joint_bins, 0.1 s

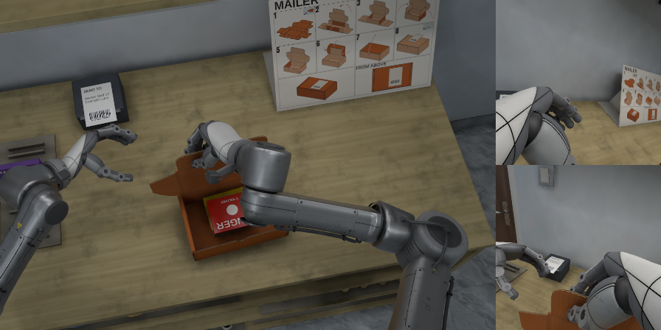R joints 50 45 -47 120 39 -67 79, 657 -57 248, 4 47 -88, 99 8 9, 0, tips 17 43 134, 28 57 135, 7 57 135, -12 56 131. L joints 40 39 -34 96 72 -44 48, 722 86 185, -12 -81 -58, -99 16 -1, 77, tips 11 -4 134, 24 -97 135, 7 -97 135, -11 -98 131. Torso joints 754. Base. Camera 162 -68 1298, 40 -8 -91, -20 -98 0

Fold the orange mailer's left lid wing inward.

128 128 128 128 128 128 128 0 128 128 128 128 128 128 128 128 128 128 128 128 128 126 127 128 125 128 130 188 128 128 128 128 128 128 128 128 128 128 128 128 128 128 128 128
